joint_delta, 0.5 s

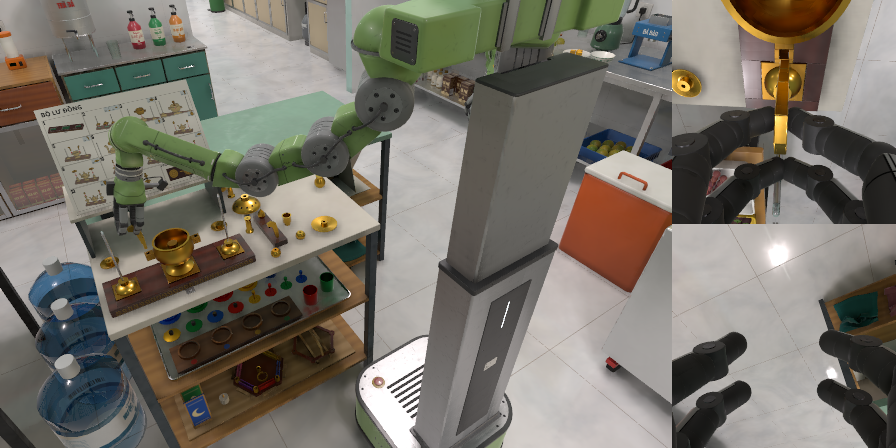R joints 44 -21 67 82 122 151 11, 390 -463 234, 22 -10 -97, 42 91 0, 45, tips 18 -31 147, 18 31 147, -18 30 147, -18 -31 147. L joints 50 45 10 56 129 119 88, 456 713 213, 1 30 -96, -100 -1 -2, 1, tips 19 6 146, 18 -11 147, -18 -4 145, -18 5 145. Torso joints 782. Base. Camera -589 724 901, 68 -41 -61, -53 -85 -3

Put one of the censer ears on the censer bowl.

R500500500500500500500501t500500500i500500500m500500500r500500500 L499494498504505490507499t500469479i500544467m500538470r500462470 B500500500
